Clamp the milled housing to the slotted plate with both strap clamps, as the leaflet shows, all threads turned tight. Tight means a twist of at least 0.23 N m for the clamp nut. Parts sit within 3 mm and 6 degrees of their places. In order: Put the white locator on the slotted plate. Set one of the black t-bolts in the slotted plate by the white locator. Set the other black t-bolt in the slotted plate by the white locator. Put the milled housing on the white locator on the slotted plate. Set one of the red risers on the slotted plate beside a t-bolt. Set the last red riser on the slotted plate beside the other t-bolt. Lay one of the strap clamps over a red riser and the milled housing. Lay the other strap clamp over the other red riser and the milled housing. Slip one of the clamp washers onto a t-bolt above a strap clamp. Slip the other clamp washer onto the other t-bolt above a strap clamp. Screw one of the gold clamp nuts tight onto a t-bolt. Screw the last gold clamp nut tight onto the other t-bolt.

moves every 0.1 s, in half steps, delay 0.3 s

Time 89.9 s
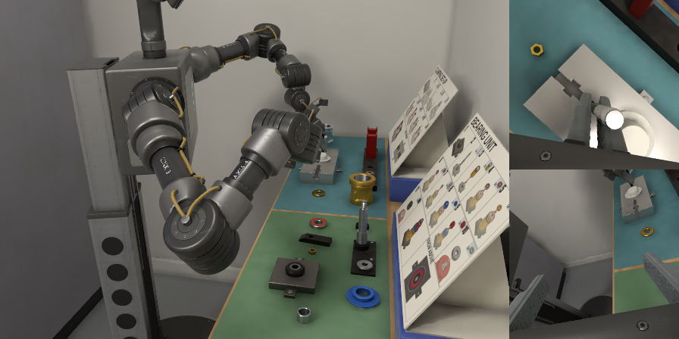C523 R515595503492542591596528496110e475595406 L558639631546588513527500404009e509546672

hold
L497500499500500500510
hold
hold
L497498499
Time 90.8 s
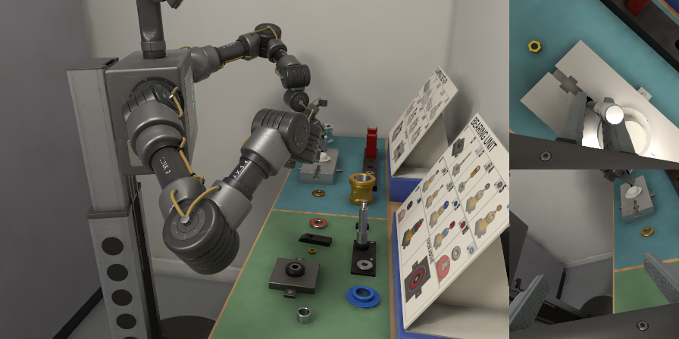C523 R515595503492542591596528496110e475595406 L557639630546588513527500404019e510546670

L475474494501500502500
L489488498
hold
hold
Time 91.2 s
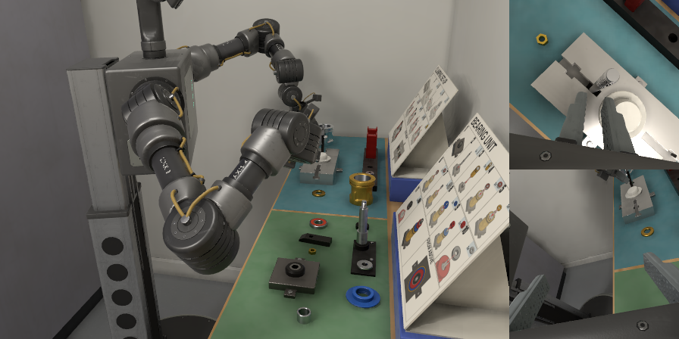C523 R515595503492542591596528496110e475595406 L551633628546588513527500404019e508541670

hold
L499484498
L499466498
L500452500e485462501
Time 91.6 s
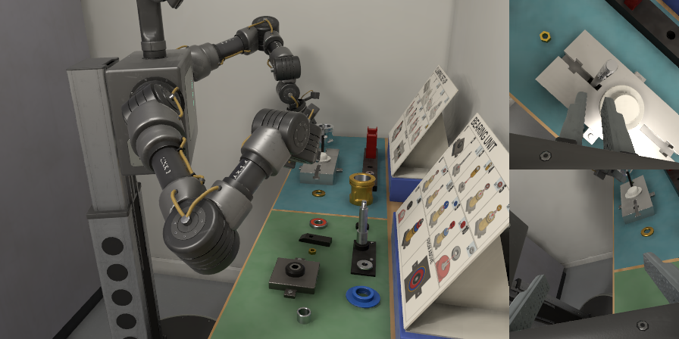C523 R515595503492542591596528496110e475595406 L550631628546588513527500404019e508540670

L499446503e480456505
L498430501e476448504
L500418500e470434498
L500426500500500500500e468430493
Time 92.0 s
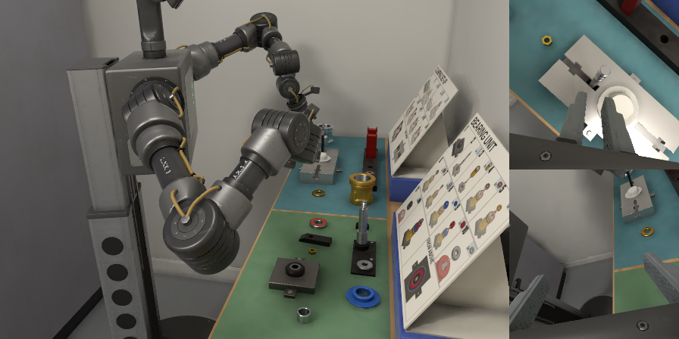C523 R515595503492542591596528496110e475595406 L550625627546588513527500404019e506535670

L500444500e473448495
L500470500e485474499
L500490500
hold
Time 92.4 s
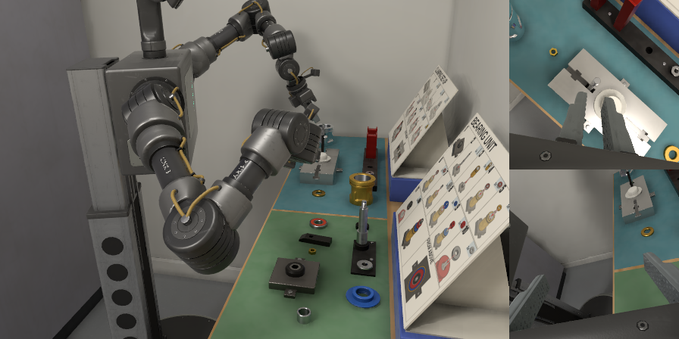C523 R515595503492542591596528496110e475595406 L550610628546588513527500404019e500523670

hold
L500500500
B500500496
B500500483
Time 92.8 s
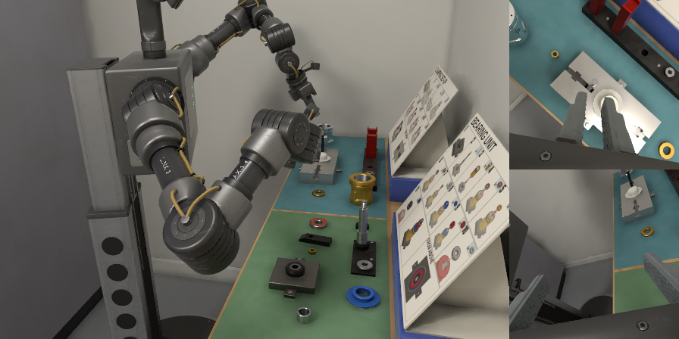C523 R515595503492542591596528496110e475595406 L550606628546588513527500404019e499519670

B500500465
R499500496 L501500496 B500500449
B500500440
R498500494 L500498494 B500500438
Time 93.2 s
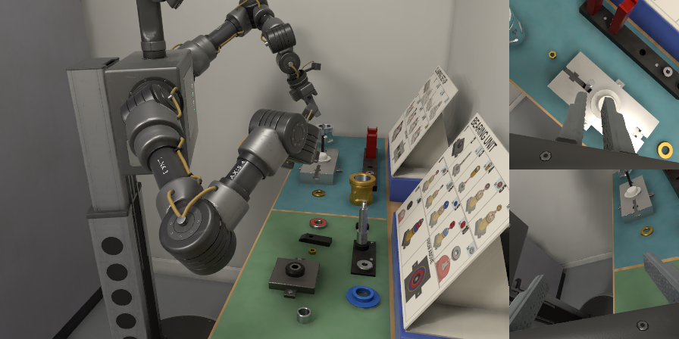C523 R514595501493542591596528494110e472595405 L551606625546588512525500403019e501519668

B500500442
B500500452
L499500504 B500500468
R501500504 B500500486
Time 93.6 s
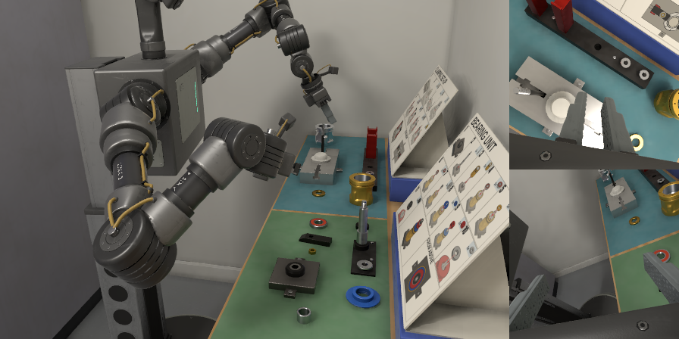C523 R503595485509541591593528478110e446595398 L562606601547588504508500400019e520519652

R502500506 L500500506
hold
hold
hold
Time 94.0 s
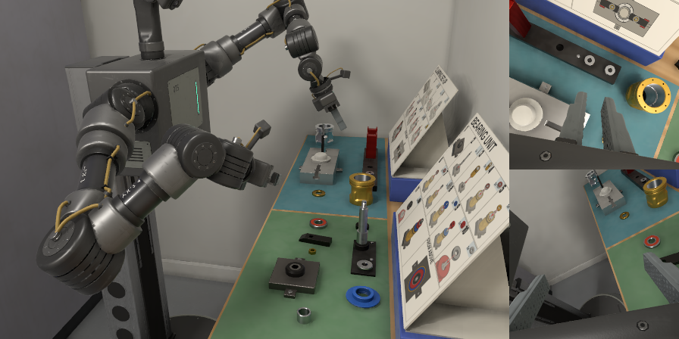C523 R496595476519541589590528468110e429595396 L566606585548588499498500400019e530519641

hold
R512506479497508503488
R528512458493518505470
R540516439490528508500
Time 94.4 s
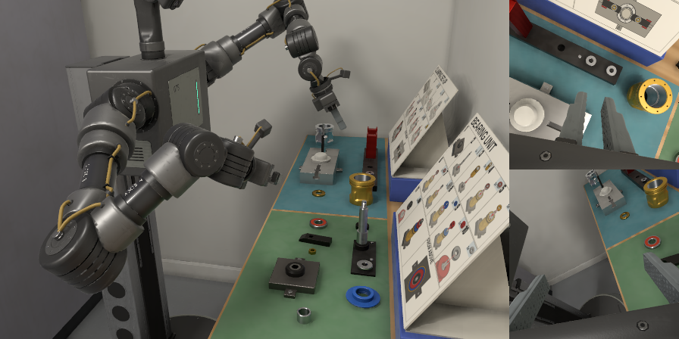C523 R496595477518542589591528468110e430595396 L566606587548588499498500400019e529519641

R545520429488532508460
R547522424489534510473
R550524420489534510472
R551522418488534508500e491474493
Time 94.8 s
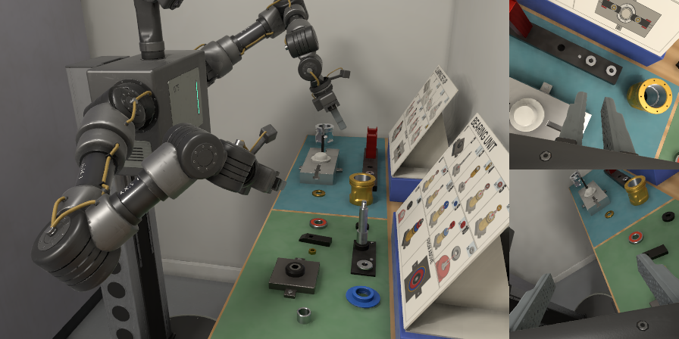C523 R501597469527546585585530457088e428592395 L566606587548588499498500400019e529519641

R551522416486534509486e495466491
R551524412486536509500
R550526408486536509497
R551526405489532510500e514480497
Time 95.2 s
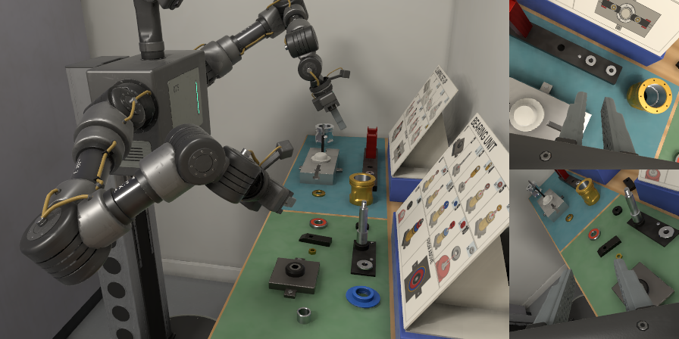C523 R512602453542554572570531436046e426588393 L566606586548588499498500400019e529519641

R550526401488530508500e518476496
R547526400488530508500e521484499
R545528401488530508500e523486500
R545528399488530508500e526486501
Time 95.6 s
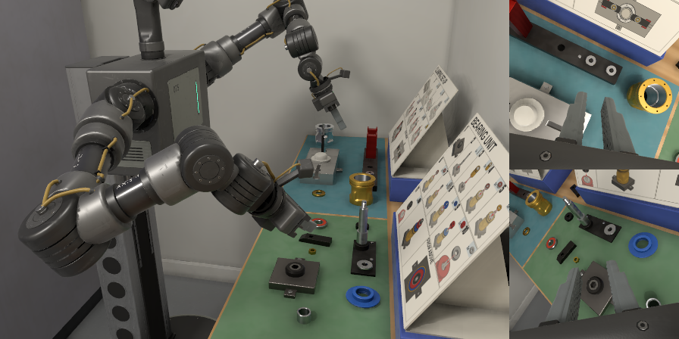C523 R522607434553564556550529419030e427583392 L566606586548588499498500400019e529519641

R542530398488530508500e528482501
R541528402488532508500
R540526405486536509500
R538524412486536509500
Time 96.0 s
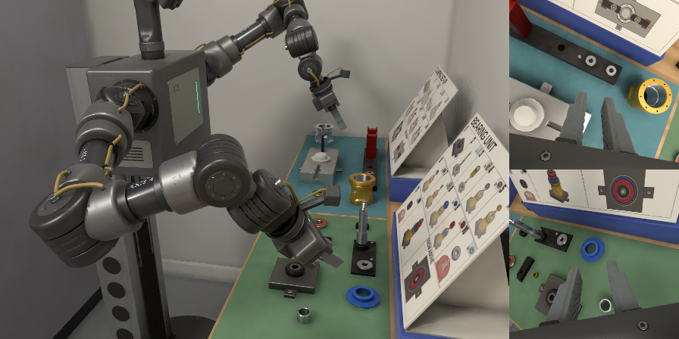C523 R532613413559571539530525408030e433580392 L566606586548588499498500400019e529519641

R538522416486536509500
R537522419486536509500
R536522421487536511500
R534520424487534511500
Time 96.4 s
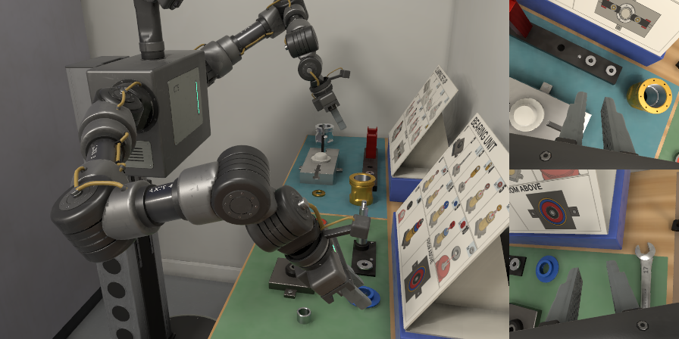C523 R540619393561577518506518402030e440578393 L566606586548588499498500400019e529519641

R535518426486534509500
R534522430488532508500
R535526437488528508500
R531528455491520505500
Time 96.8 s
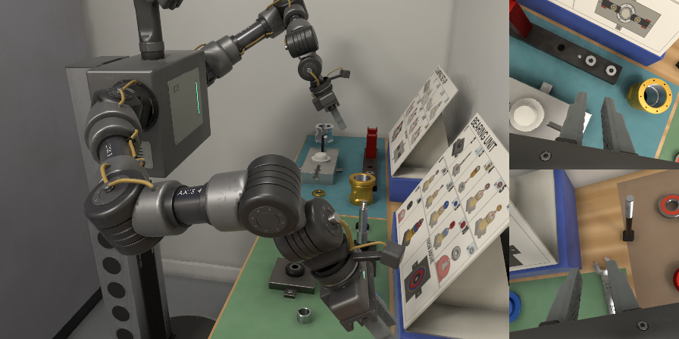C523 R547623376557582496480509402030e452577396 L566606586548588499498500400019e529519641

R525528474
R516520490
R508510497497502499500
hold
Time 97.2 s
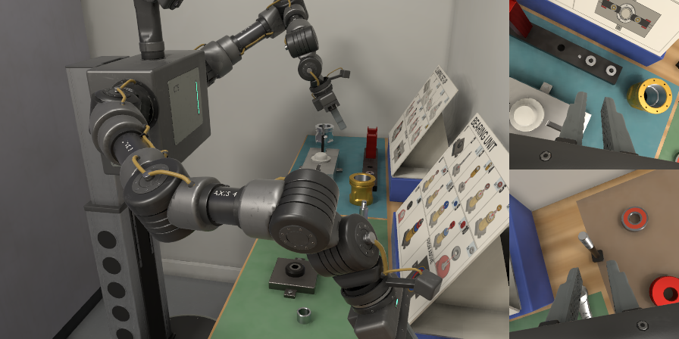C523 R554629363550585481462501408030e465576401 L566606586548588499498500400019e529519641

hold
hold
hold
R511520500
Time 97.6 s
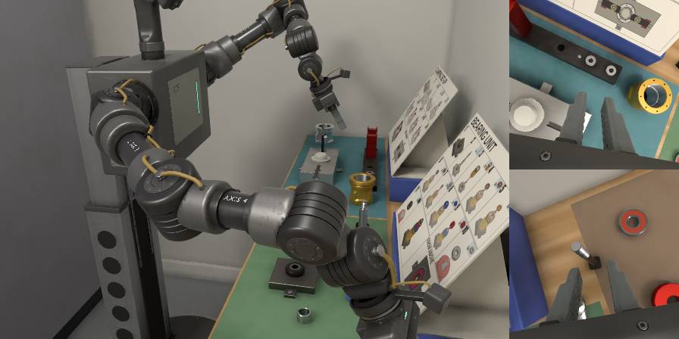C523 R556632361549584479460500408030e467577403 L566606586548588499498500400019e529519641

R522538501500500500496
R525544499
R521536494500500500494
R517532494
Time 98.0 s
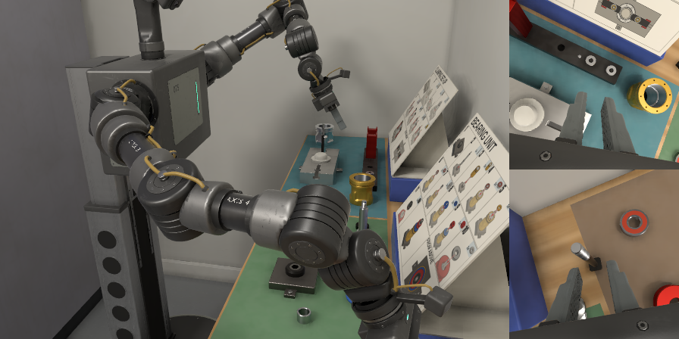C523 R557635362549584478460500408030e468577403 L566606586548588499498500400019e529519641

R515526495
R509514497
R504506499
hold
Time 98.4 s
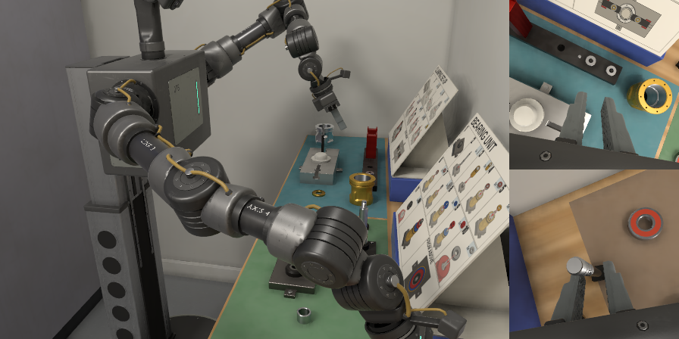C523 R562643361549584479460501408022e476578409 L566606586548588499498500400019e529519641

R500500500500500500497
hold
R500498500
R500498500500500500480
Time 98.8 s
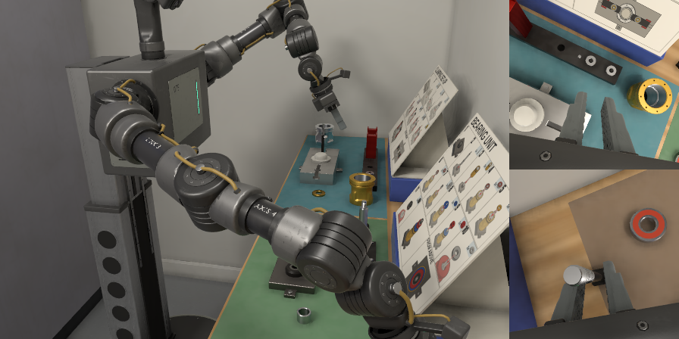C523 R563644360549584479460500408022e480578412 L566606586548588499498500400019e529519641

hold
hold
hold
hold
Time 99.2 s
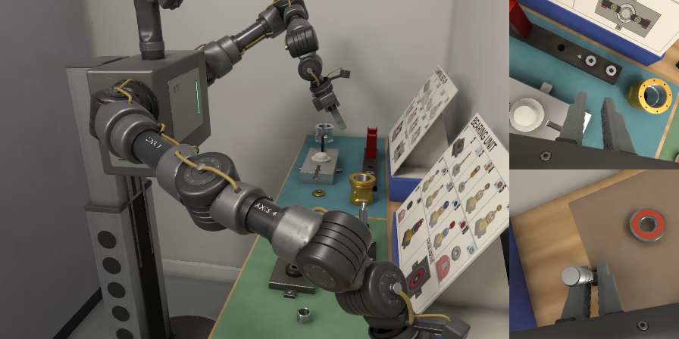C523 R563644360549584479460500408009e480578412 L566606586548588499498500400019e529519641

hold
R500480500
R497456503500498500500
R483432512500492500500
R468414522500486500500
R457406528500484500500
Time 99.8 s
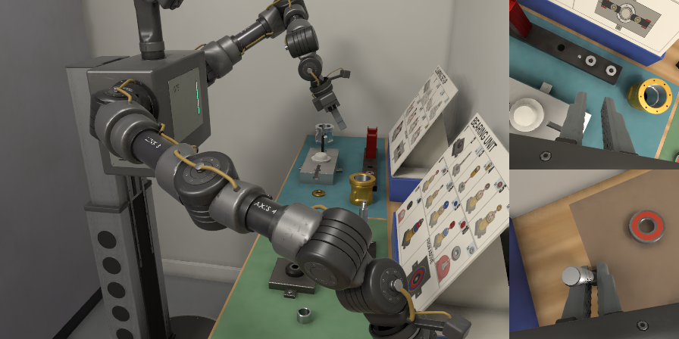C523 R563641360549584479460500408008e480577411 L566606586547588499498500400019e529519641

R455402535500482500500
R459406545501478502500
R465410555503476501500e458462479
R473420573503476501500e462458482
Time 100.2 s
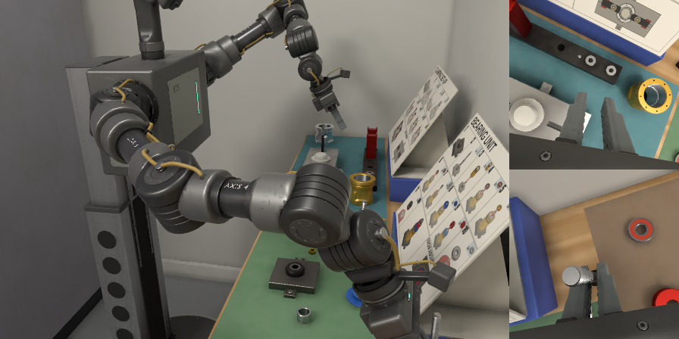C523 R556624365551584483469499405008e468573403 L566606586548588499498500400019e529519641

R484436591501476502500e467458486
R495456604501476502500e481460494
R506470611503476501500e493464498
R514484616503478501500e501470502
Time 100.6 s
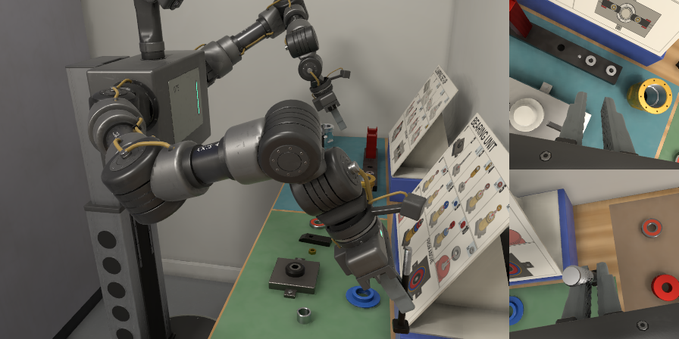C523 R550606378553584491485499401008e458566398 L566606586547588499498500400019e529520641

R518492615502480499500e508466506
R520500616502480499500e519468510
R522498615503478501500e529474515
R522498615501478502500e536478519
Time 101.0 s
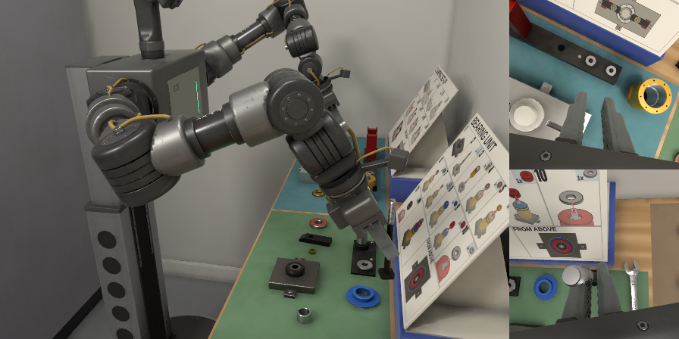C523 R551601401554584500500499400008e456558397 L566606586548588499498500400019e529519641

R522500613500480500500e540478522
R518500615500482500500
R513500612500482500500
R511498615502480499500
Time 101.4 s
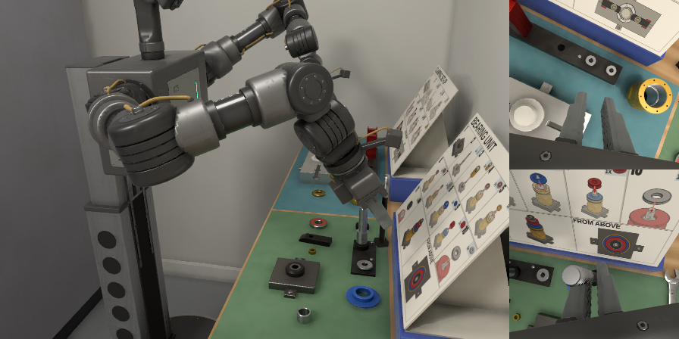C523 R555600425553585508515500401008e461553400 L566606586548588499498500400019e529520641

R509500614502480499500
R506500612500482500500
R504500613500482500500
R501498614500482500500
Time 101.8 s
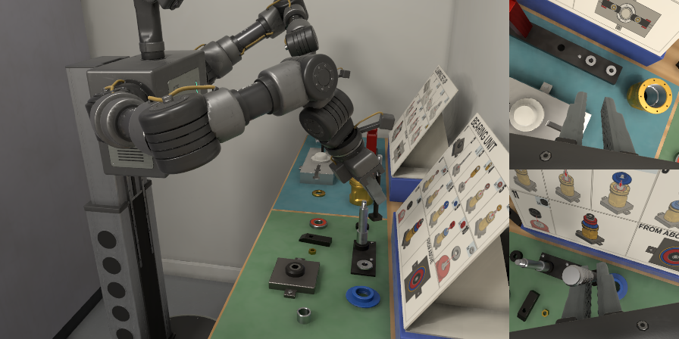C523 R558601449551584515529500404008e471551405 L566606586548588499498500400019e529520641

R497498616500482500500
R494498613500482500500e549486548
R491500612500482500500
R490498614502482499500
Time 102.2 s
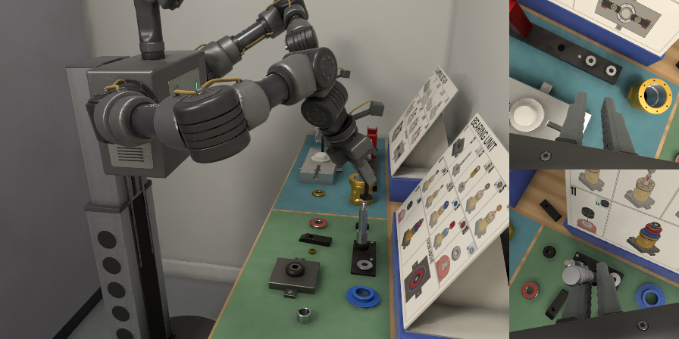C523 R559601473549585522541499409008e482550413 L566606586548588499498500400019e529520641

R490500614503482501500
R491500612500482500500
R490502614500482500500
R488506615500480500500
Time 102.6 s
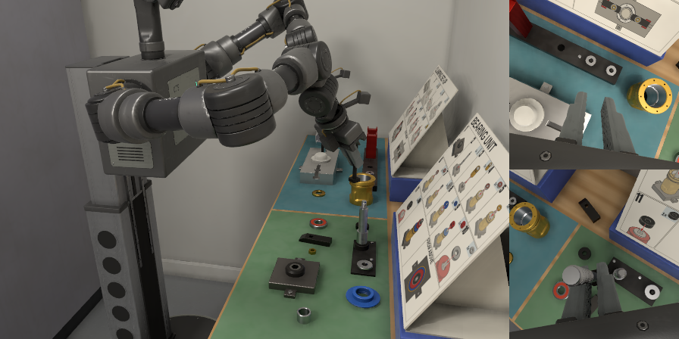C523 R557601497546584528553500415008e492548425 L566606586548588499498500400019e529519641

R487514611500478500500
R485528605500474500500
R483542600502472499500
R478560587502468499500
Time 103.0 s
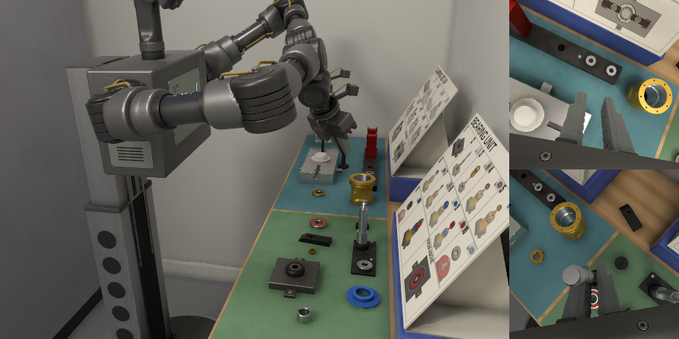C523 R554602521541585534564500423008e503547439 L566606587548588499498500400019e529519641

R478572568500466500500
R478570546500470500500
R483554525502480499500
R491530510502490499500
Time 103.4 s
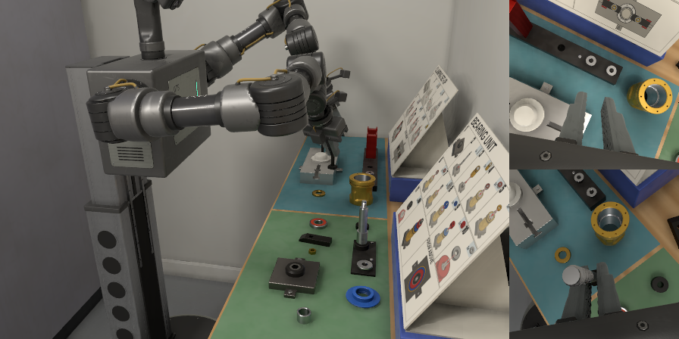C523 R550612541533585542579500439008e509553453 L566606587548588499498500400019e529519641

hold
hold
hold
B500500501
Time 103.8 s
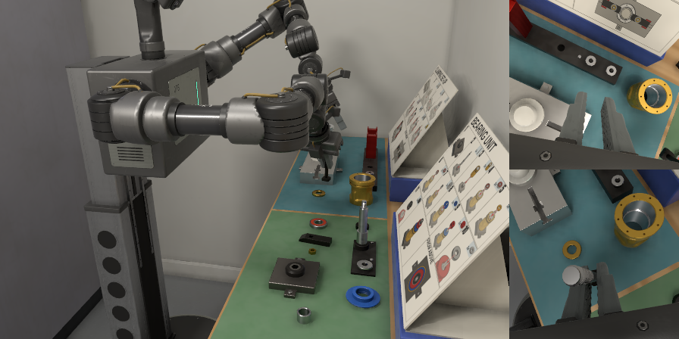C523 R548622546527584546586500449008e511562455 L566606586548588499498500400019e529519641

B500500510
B500500526
R499498503500498500500 L499500504 B500500543
R498498507 L499500509 B500500555
B500500562
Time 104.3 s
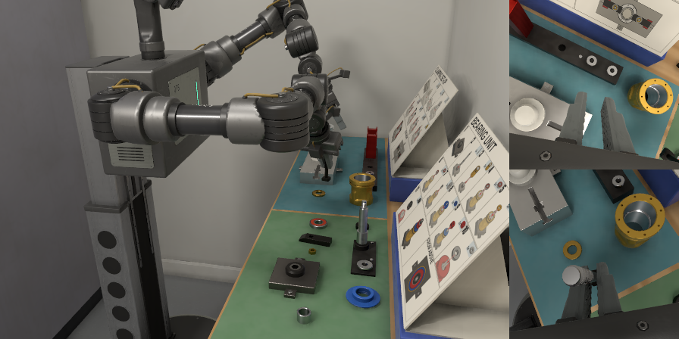C523 R548622547527584546587500450008e512562456 L566606588548588500499500400019e528519643

B500500560
B500500552
B500500538
B500500520
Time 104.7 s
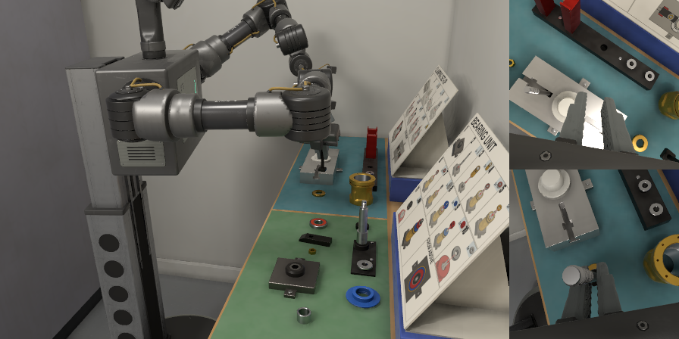C523 R547622568518585550594500465008e526562472 L558606611547588507515500401019e513520659

R501500496 L501500496
L502500493
hold
hold
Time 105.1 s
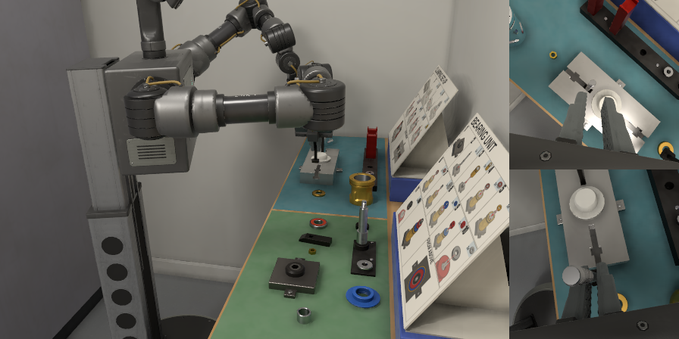C523 R544622583513585552597500477008e535562486 L550606627546588512526500403019e499520670

hold
R498502501
R497514499
R498528494500502500500
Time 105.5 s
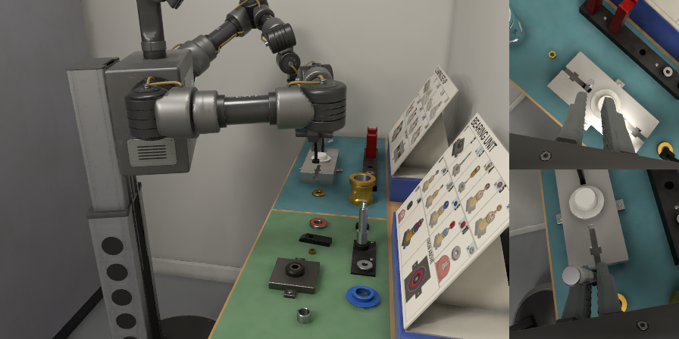C523 R544622582512584552597500476008e535562485 L550606626546588512526500403019e500520669

R498530494
R497524499
R498514501
hold
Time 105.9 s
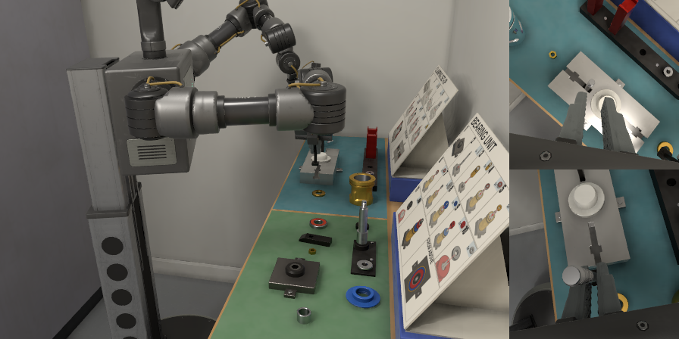C523 R544625582513585552597500476008e535564485 L550606626546588512526500403019e500520669

R500502500
hold
hold
R499498498
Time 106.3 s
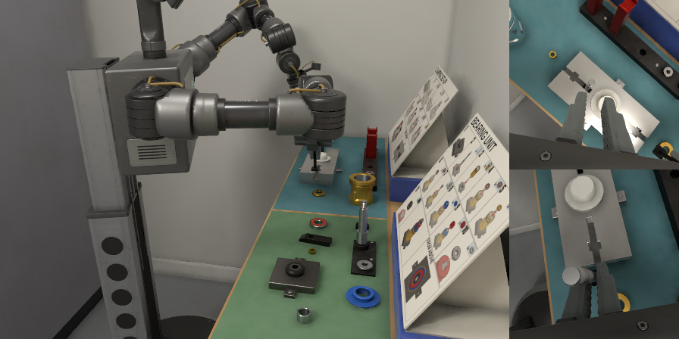C523 R544629582513585552597500476008e535567485 L550606627546588512526500403019e500520669

hold
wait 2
R500518500
R502536499
R502542499502500499500
